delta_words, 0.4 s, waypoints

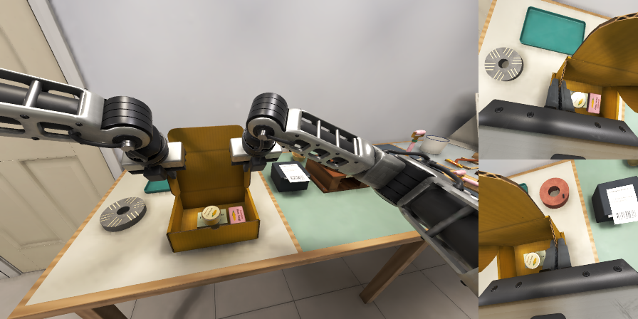R 25 246 382, -10 83 55, 98 0 19, 2. L -182 246 345, -9 83 55, 99 0 16, 2. Base. Camera 429, 0 50 87, 100 0 0

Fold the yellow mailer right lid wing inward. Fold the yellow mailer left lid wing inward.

R down 8 near 16 tipaway 6 cw 3 tipleft 1 open 1 L right 6 down 8 near 15 tipaway 6 ccw 3 tipleft 1 open 1
